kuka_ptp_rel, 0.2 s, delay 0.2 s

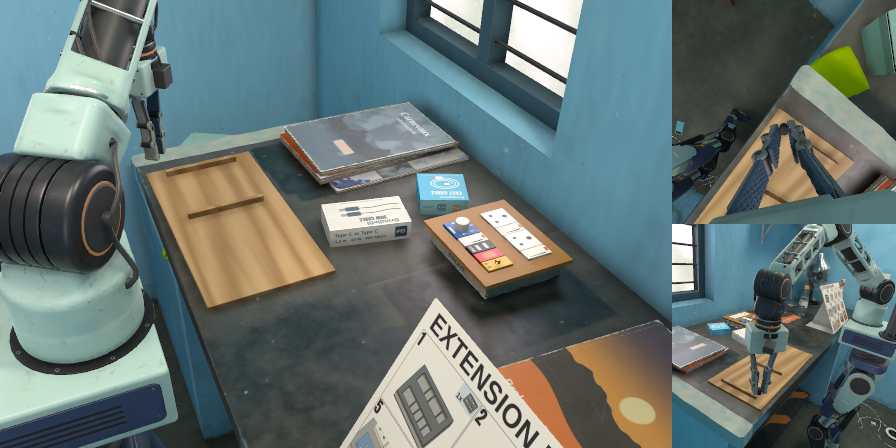R joints -55 55 32 76 -30 57 -52, 204 577 71, 0 1 -100, 60 80 0, 15. Torso joints 436. Base. Camera 63 -614 705, 32 75 -58, 92 -40 0

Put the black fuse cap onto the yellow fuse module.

PTP_REL {A1 5.00, A2 -3.84, A3 0.75, A4 5.35, A5 1.08, A6 -1.49, A7 -2.12}
GRIP(7.9)
